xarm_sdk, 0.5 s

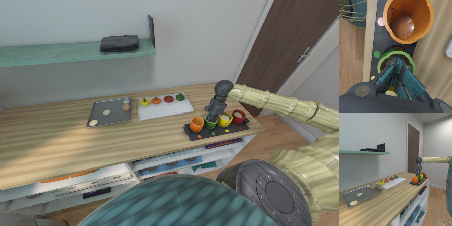R 406 -507 897, 0 0 -100, 94 -35 0, 0. Base. Head -29 45. Camera 121 -40 1442, 61 -34 -71, -49 -87 0
arm.set_servo_cartesian([406.4, -507.4, 897.2, 179.9, 0.0, 69.6])
arm.set_gripper_position(0)
base.move(0.0, 0.0, 0.0)
head.move(-29.2, 45.4)

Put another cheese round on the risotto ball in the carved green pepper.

arm.set_servo_cartesian([408.3, -507.6, 923.8, 180.0, 0.1, 69.7])
arm.set_gripper_position(304)
